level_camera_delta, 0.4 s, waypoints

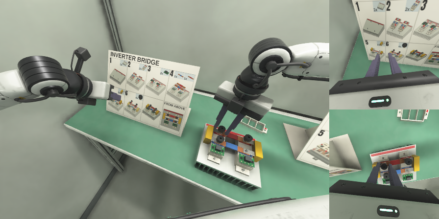R 214 364 246, 0 100 0, 72 0 -69, 31. L -213 325 371, 9 77 64, 99 0 -14, 32. Base. Camera 473, 0 73 68, 100 0 0

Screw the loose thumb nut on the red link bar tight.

R500500500500405500500 L500500500 B500500500
